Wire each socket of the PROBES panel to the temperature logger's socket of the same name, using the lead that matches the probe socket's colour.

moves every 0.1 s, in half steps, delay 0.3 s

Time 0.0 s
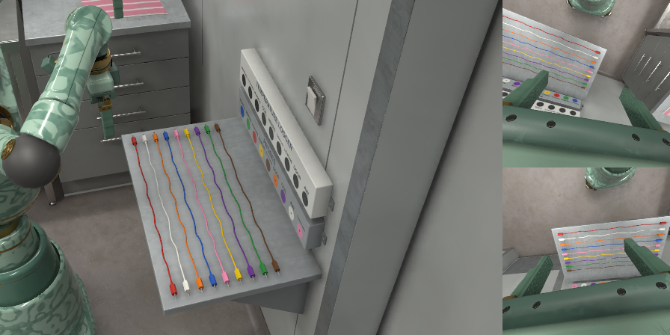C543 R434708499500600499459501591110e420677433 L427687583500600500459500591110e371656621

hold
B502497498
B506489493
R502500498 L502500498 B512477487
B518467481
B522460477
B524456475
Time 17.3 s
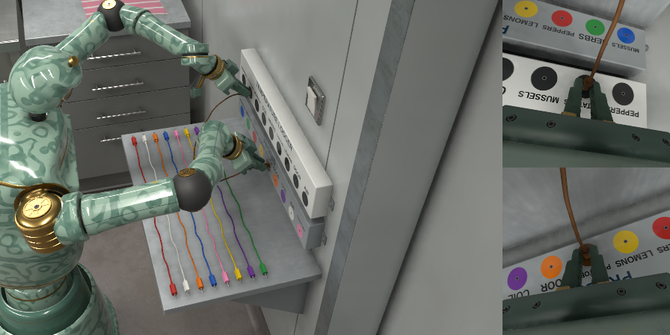C543 R526798562564571530470486594013e484737477 L514766606568571521471500596013e417723635

hold
R512502503 L510502503
R500502500504500496510 L498502498500500498510
R498502498502500496509 L496502498500500498509
hold
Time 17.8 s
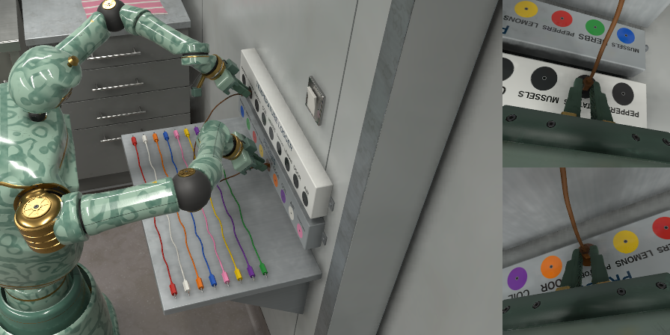C543 R526798562564570531470486594013e484737478 L514766607567571521471500596013e418723635

L498502498
hold
hold
R496496498 L496496498
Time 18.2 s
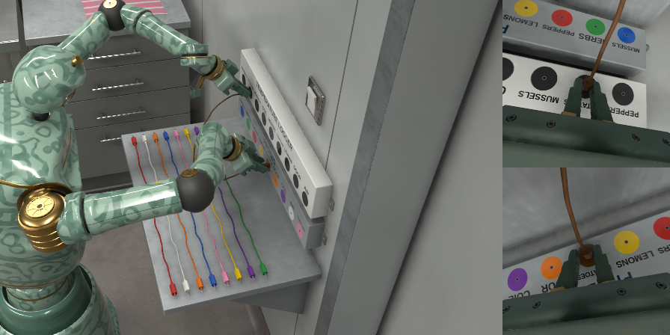C543 R526798562566569531470486594022e484737477 L514766607568570521471500596013e417722636

R485482493500504500500 L485486495500496500500
R468466485500508500500 L473472491500492500500
R448446477500518500500 L463464490500480498500
R433432468498530500500 L457466492500470498500
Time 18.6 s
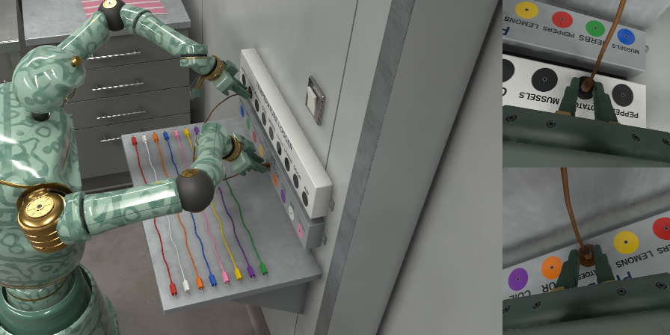C543 R526798562566569531470486594022e484737477 L513766606568570521471500596022e416723636

R426424465496536500500 L454476499500466500500
R428424461496536500500 L452486505500464500500
R439430452496538500500 L451498513500462500500
R456440438496540500500 L452508519500462500500
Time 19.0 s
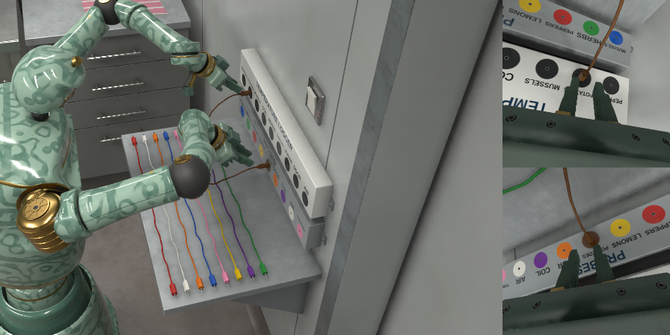C543 R515786557570569520485487598022e482726477 L505760605564570531456501590022e415717634

R478454424496540500500 L452516523500464502500
R501466411496540502500 L454526525500464502500
R521478402496540502500e500480454 L460532524500464500500
R534486396496538502500 L468538523500464500500
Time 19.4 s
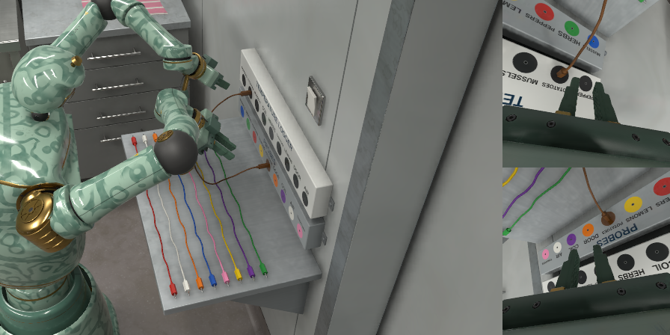C543 R504772546573569499512489599022e475711479 L495760608554570548433501574022e414712632

R540492394496538502500 L474544523500464502500
R542492395496538500500 L478546520502462500500
R540498396496538500500 L482550518502462500500
R540506400498538502500 L484554518500464500500
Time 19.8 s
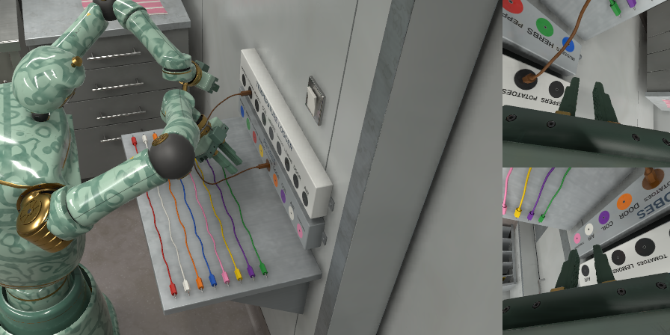C543 R509768525568570478538492592022e474706470 L487768614539570560416500554022e415711631

R537522408498538502500 L489558515500464500500
R534538420496538502500e518530480 L493560515500464500500
R530558435496540502500 L495560515500464500500
R525574447498540502500 L495562515500464500500
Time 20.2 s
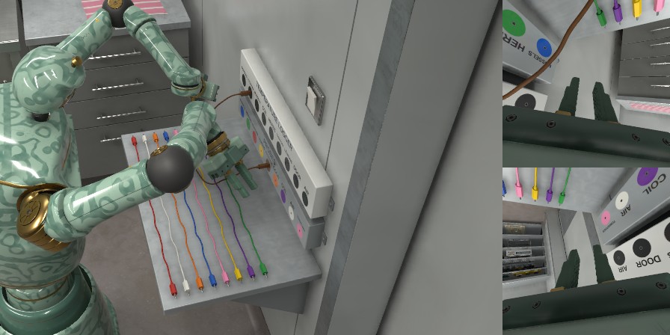C543 R518769504559570459562494578022e474705460 L484779618521570569405500530022e422715627

R518588462498538502500 L497564512500464500500
R515600472498536502500 L497564512500464500500
R514606479498534502500 L497562512500466500500
R512602483498532502500 L499560512500468500500
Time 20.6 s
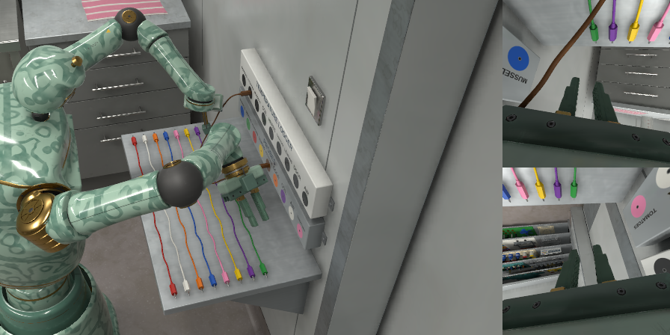C543 R524782491543570443582497558022e479713458 L483792621502569572400500503022e430723623

R509582487500526502500 L499546510500472500500
R505558491500518502500 L497532508500480500500
R502530496500510500500 L496516504
L498504500500498500500
